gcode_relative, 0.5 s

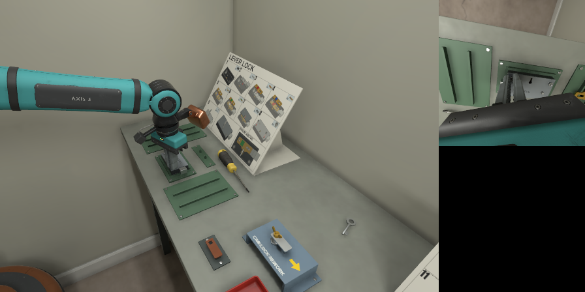R 657 -362 43, 0 0 -100, 10 100 0, 7. Camera 189 -865 574, 68 47 -57, 56 -83 -2

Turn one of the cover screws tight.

G91 G1 X-0.6 Y-0.3 Z-0.4 A0.3 B0.4 C-59.8 S0.2
